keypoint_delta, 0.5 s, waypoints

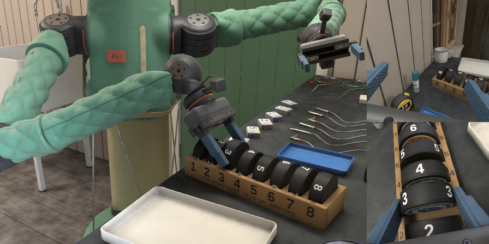R 106 335 725, 52 73 -45, -66 1 -75, 72. L 351 165 875, -12 11 -99, -96 25 15, 110. Camera 397, 0 34 94, 100 0 0

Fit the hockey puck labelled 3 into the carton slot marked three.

R501488499510501511491501490 L500500500500500500500500500
